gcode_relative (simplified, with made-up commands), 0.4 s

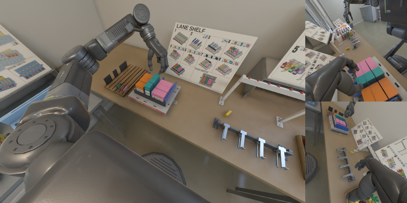R 295 -403 209, 0 1 -100, 71 70 1, 79, tips 15 0 124, 24 94 126, 6 94 125, -10 40 66, -21 39 60. L 461 238 167, -24 -1 -97, 3 100 -2, 38, tips 15 -20 124, 24 -73 126, 6 -73 125, -10 -40 65, -21 -39 59. Base. Head 29 52. Camera 85 36 498, 49 30 -82, 49 -87 -3

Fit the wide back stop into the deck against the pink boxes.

T1 G91 G1 X0.0 Y0.0 Z0.0 A0.0 B0.0 C0.0 S79.2
T2 G91 G1 X0.1 Y0.4 Z0.2 A-0.1 B0.2 C0.0 S41.2
T2 M100 (thumb) 0.4 4.0 0.5
T2 M100 (index) -1.0 -5.9 0.5
T2 M100 (middle) -0.5 3.8 -2.5
